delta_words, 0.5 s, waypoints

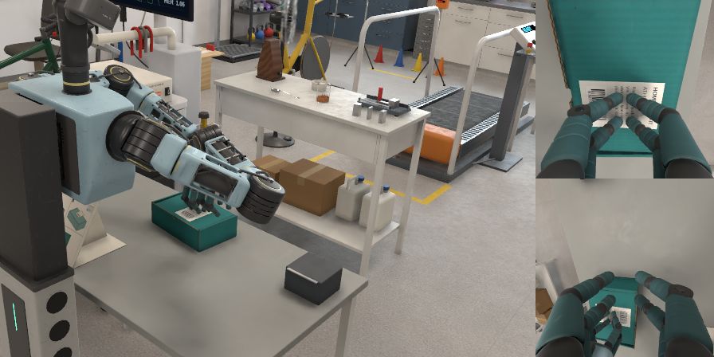R -88 782 1513, 15 98 15, -68 21 -70, 26, tips 18 -21 131, 19 21 131, -19 21 131, -19 -21 131. L -164 877 1685, 0 100 0, 70 0 71, 3, tips 18 9 131, 19 -10 131, -19 -10 131, -19 9 131. Base. Camera 968, 3 41 91, 100 -7 0

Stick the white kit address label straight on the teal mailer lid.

R down 1 tipaway 0 open 1t500499500i500500500m500501500r500499500 L left 14 up 10 near 13 tipaway 0 open 1t500501501i500500500m500501500r500501501 B500500500
